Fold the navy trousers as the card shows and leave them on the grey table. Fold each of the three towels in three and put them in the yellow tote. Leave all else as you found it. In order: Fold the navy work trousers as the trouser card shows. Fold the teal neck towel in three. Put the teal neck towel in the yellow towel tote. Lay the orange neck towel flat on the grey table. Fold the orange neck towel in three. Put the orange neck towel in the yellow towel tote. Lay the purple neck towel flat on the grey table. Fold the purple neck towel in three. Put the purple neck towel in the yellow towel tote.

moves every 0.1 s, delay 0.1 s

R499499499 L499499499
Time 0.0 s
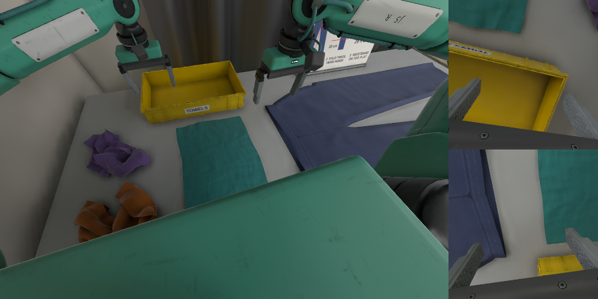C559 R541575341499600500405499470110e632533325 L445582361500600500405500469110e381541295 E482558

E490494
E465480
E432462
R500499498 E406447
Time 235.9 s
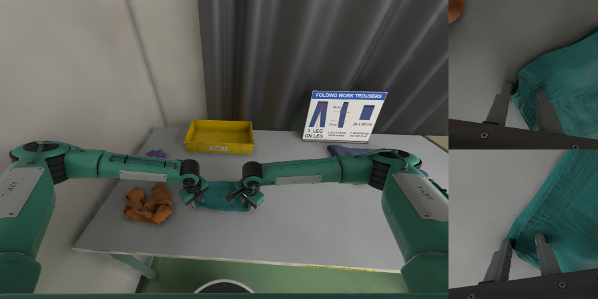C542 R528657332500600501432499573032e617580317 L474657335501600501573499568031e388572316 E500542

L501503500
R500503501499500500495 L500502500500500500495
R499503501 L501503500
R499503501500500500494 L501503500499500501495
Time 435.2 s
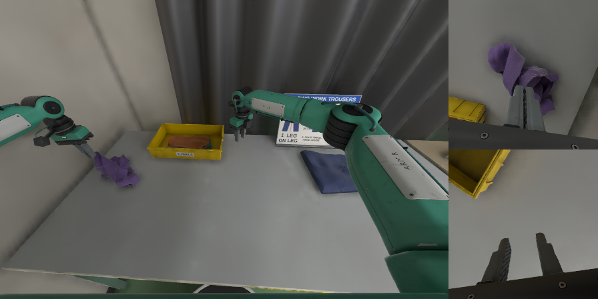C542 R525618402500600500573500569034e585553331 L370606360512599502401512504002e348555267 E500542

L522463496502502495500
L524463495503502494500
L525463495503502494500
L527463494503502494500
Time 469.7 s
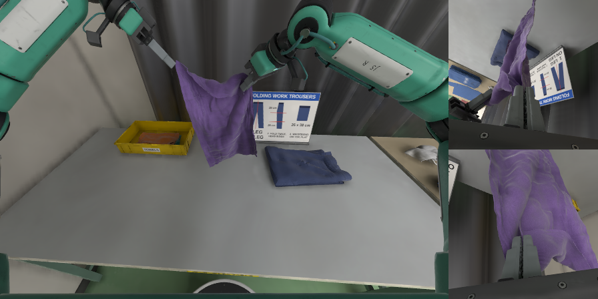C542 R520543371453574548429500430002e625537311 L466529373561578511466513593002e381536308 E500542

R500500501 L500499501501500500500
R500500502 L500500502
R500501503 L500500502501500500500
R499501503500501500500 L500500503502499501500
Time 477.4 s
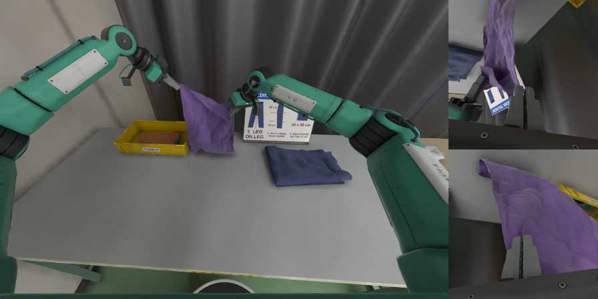C542 R512588405455583532421479443002e605558325 L457557402551575543459477588002e378549308 E500542

R500508474494496500500 L501508475495502501500
R500508474494497500500 L501508475495502501500
R501508475495497500500 L501509475496502500500
R501510475495497500500 L501510476496501500500e491503492
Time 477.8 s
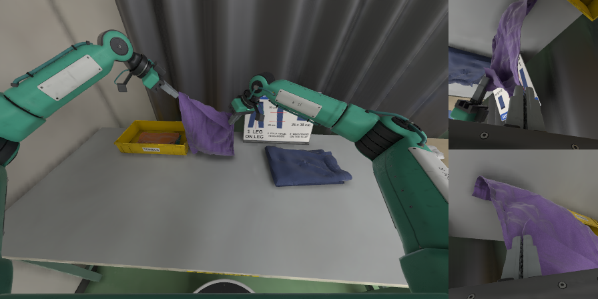C542 R512592394454586523424475441002e609560323 L457561392552578536462483591002e373551305 E500542

R501511476494497500500 L501510477495502500500e492501492
R501512478494496499500 L501510478495502501500e494503494
R501512478495496499500 L500512479495502501500e495506496
R501512478495497499500 L500513478494502501500e495505496
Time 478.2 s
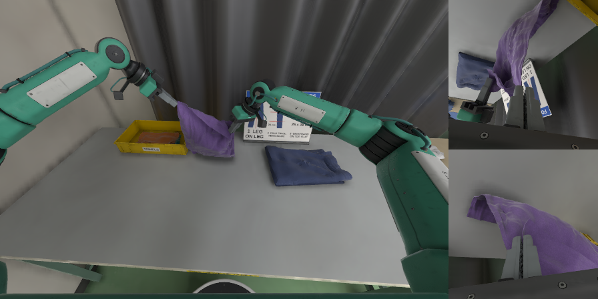C542 R512598385454588514426471439002e611563322 L457566383552580530464489593002e370552301 E500542

R501512477495497499500 L501513477494502501500
R501513478495496499500 L501513478495502501500
R501513479495496499500 L500513479495502502500
R501514479495497498500 L501514479495502502500
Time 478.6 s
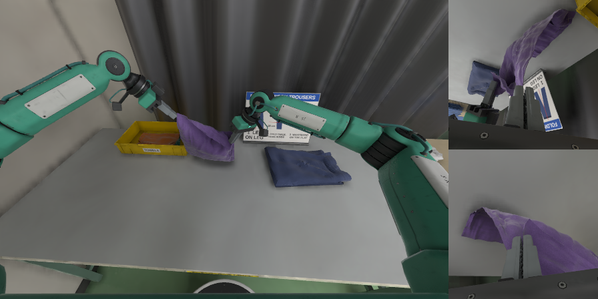C542 R512605376455589505429468437002e613566321 L457574374551583522467496594002e367555298 E500542

R501514479495497498500 L501514479495502501500
R502514478495496499500 L500514478494501501500
R502513478495496499500 L500514478494501501500
R502513480495497499500 L501515479495502501500
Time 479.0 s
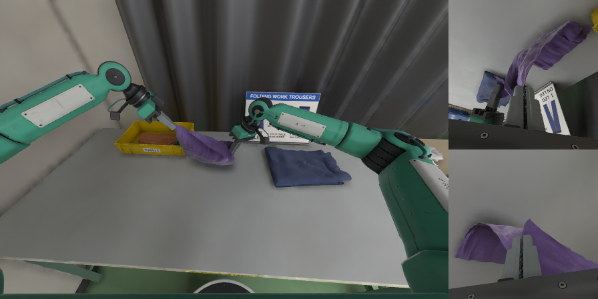C542 R513612366457590495432464436002e615569320 L457581364550586513469504595002e365558296 E500542

R501515480495497499500 L501515479495502501500
R501515480495497499500e499507500 L501515479495502502500e496502495
R501514479495496499500e501507499 L501516478496502502500
R502515479495496499500e500509499 L500515478496502502500
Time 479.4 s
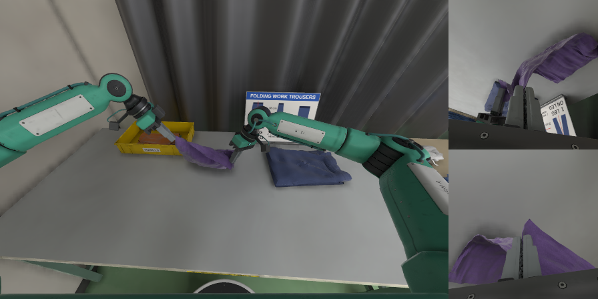C542 R513618359459590488434461436002e616571319 L458587356548587506471509595002e362558293 E500542

R502516479495497499500e500512498 L500516478496502502500
R501517480495497499500e500511498 L501517479496502502500
R502516480495497499500 L501518479496502502500
R502516480495497498500 L500518479496502503500
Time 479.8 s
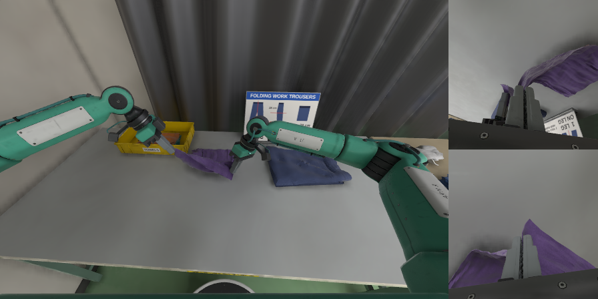C542 R513625350461590479436458436002e616576318 L458594347546589500473514595002e360561290 E500542

R502516481495497498500 L500518478496502503500
R502515482495497499500 L501518478496502502500
R502515482495497499500 L501519479496502502500
R502514483496497499500 L501520479496502502500
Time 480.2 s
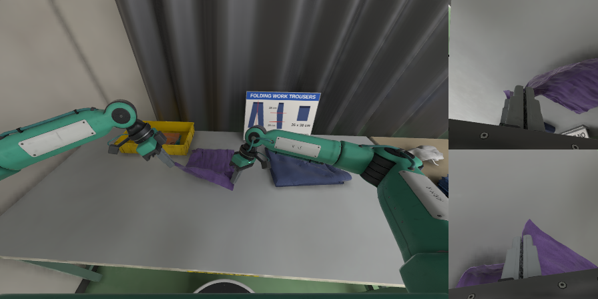C542 R514632343465589471438454436002e616579317 L458603338543590493476519595002e359563288 E500542

R502513484496497499500 L501521479495502502500
R503512485496497499500 L500521480496501502500
R503511486496497499500 L500521480496501502500e498503497
R503509487497497499500 L501522480497502502500e499504498
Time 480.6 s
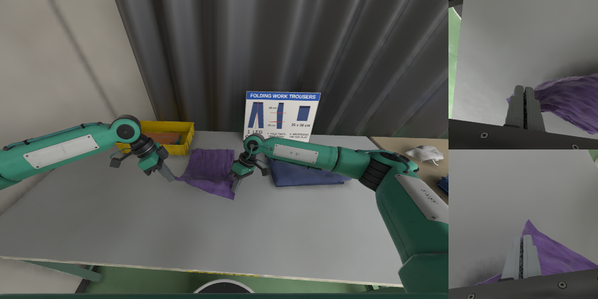C542 R515638336468587463440451436002e616583317 L457614329540591486477525594002e358566286 E500542

R503509488497498498500 L501522480497502502500
R503509489497498498500 L501522481497501502500
R503508490497498499500 L500521482497501502500
R503506492498498499500 L500519484497501502500
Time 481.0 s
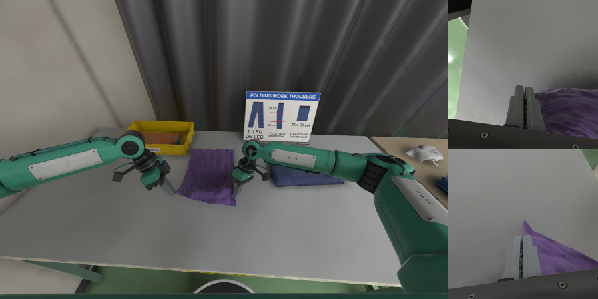C542 R516642332471587459441450437002e616585316 L458622322537591482478528594002e357569285 E500542

R503505493498498499500 L501517486498501502500
R502504494 L501515488498501502500
R502503495499499500500 L501513489
R502502496499499500500 L501510492499500501500
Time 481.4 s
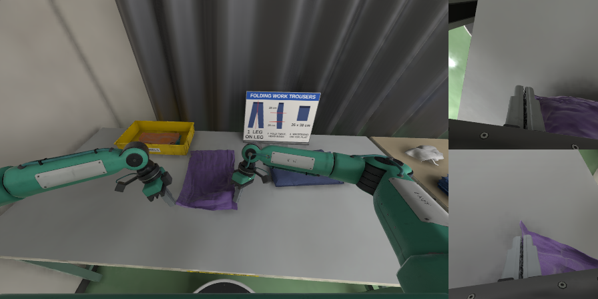C542 R517644330473586457441450437002e615586316 L458630317534591479479530593002e357572285 E500542

R502502496499499500500 L500507494499500501500
L500505495499501500500
R501500498499500500500 L500504496499501500500
L501502497
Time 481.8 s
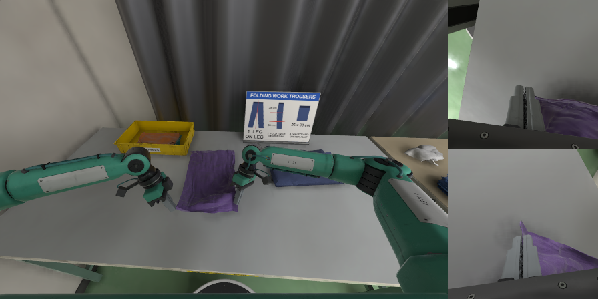C542 R517645329473585455442449437002e615586316 L458632315534591477479531593002e358573284 E500542

hold
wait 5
R500500499
hold
hold
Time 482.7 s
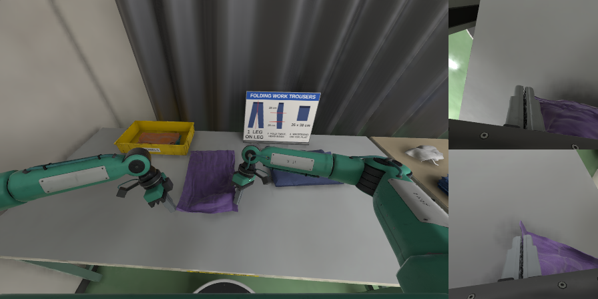C542 R517645329473585455442449437002e615587316 L458633315534591477479531593002e358573285 E500542

hold
R501500499 L500501499
R501501500 L500503499
R502504500499500499500 L500506498501500501500
R502506500498500499500 L500508497
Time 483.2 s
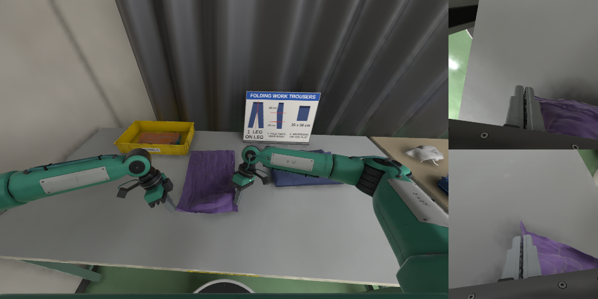C542 R517646329474585455441449437002e615587316 L458634315533592477479531593002e358574285 E500542

R502506501 L500509497
R502506501498500500500 L500509498
R502506501498500499500 L500509498501499501500
R501507502498500499500 L500509498
